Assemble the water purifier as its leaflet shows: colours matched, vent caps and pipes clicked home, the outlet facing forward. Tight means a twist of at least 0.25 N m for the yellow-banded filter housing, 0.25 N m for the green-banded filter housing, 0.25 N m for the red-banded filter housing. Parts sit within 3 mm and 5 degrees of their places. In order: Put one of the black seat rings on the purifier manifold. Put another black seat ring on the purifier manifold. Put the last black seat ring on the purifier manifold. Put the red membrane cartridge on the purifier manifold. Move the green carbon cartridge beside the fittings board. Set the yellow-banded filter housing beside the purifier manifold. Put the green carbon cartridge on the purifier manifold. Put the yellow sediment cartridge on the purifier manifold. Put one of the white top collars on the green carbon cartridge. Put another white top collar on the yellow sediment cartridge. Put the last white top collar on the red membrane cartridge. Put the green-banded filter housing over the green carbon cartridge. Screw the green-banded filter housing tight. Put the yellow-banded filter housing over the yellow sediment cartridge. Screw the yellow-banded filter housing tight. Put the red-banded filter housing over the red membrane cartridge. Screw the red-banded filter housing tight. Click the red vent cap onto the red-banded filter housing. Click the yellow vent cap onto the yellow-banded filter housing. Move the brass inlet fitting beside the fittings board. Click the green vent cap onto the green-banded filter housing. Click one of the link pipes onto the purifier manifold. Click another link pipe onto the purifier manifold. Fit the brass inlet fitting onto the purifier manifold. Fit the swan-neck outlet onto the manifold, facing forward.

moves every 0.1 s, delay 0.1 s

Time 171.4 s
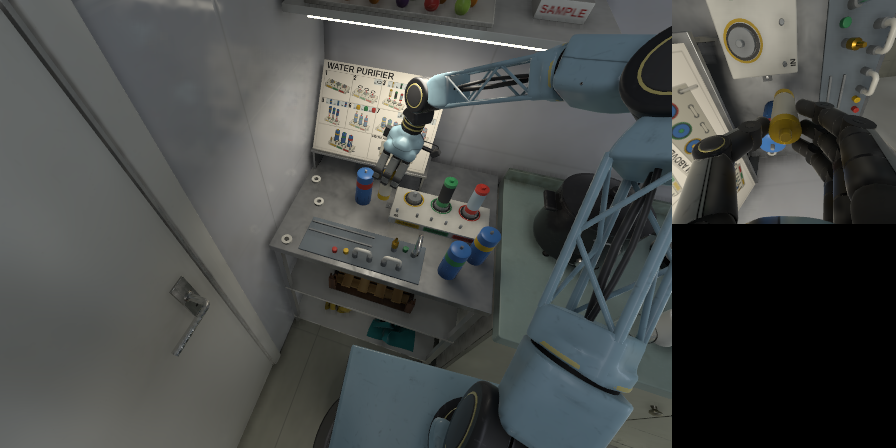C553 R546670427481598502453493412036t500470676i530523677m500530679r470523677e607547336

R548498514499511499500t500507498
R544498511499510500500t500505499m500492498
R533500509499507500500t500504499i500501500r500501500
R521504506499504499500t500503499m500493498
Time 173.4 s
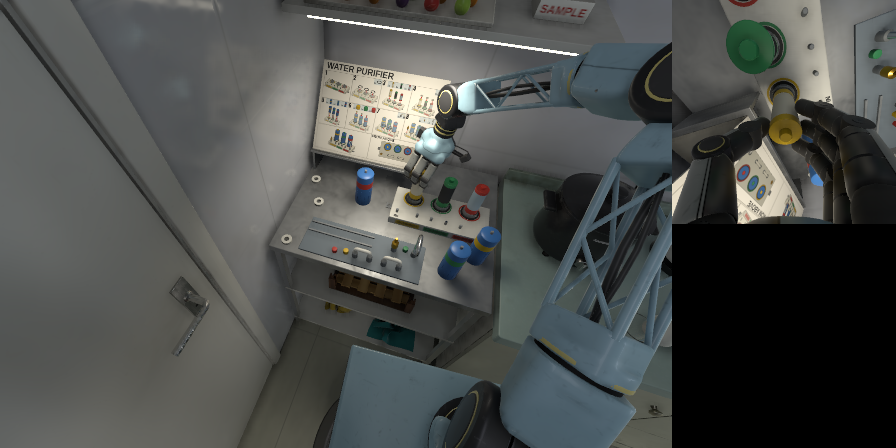C553 R571678433489599507435498424037t500470676i530523677m500530679r470522677e610549335

Rt500509498i500497500r500498500
R500500499
Rt500507498i500499500m500491498r500499500
Rt500504499i500501500m500492498r500501500
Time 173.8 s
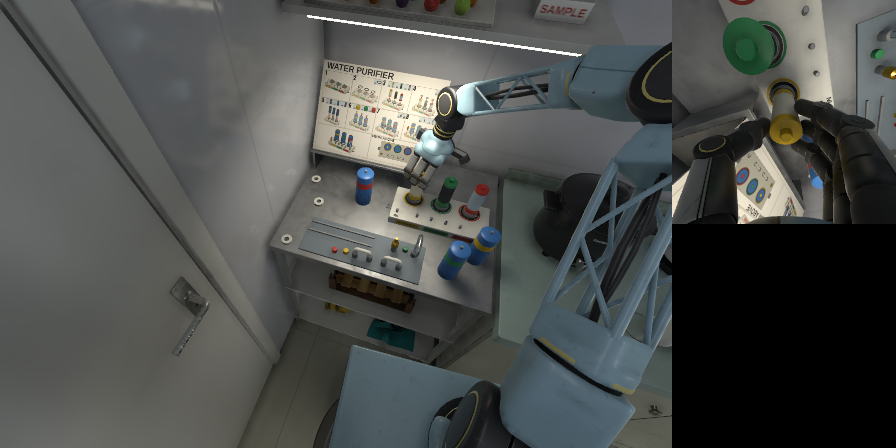C553 R571679433489599507435498424036t500472676i530521677m500530679r470521677e610549336

Rt500503499i500502500m500493498
Rt500501500i500501500m500497499
Rt500501500i500499500m500500501r500499500
Rt500499500i500499500m500501500r500499500
Ri500501500r500501500
Rt500499500m500501500
Rt500498500i500503500m500502500r500503500
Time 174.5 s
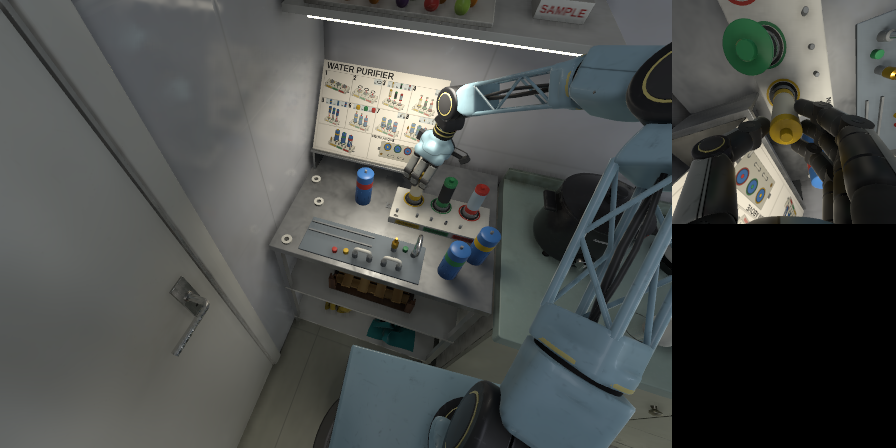C553 R571679433489599507435498424039t500470676i530522677m500532679r470522677e610549335

Rt500494499i500507500m500505499r500507500
Rt500491499i500512500m500507499r500512500
Rt500491500i500513501m500507499r500513501
Rt500495500m500503499
Rm500500499
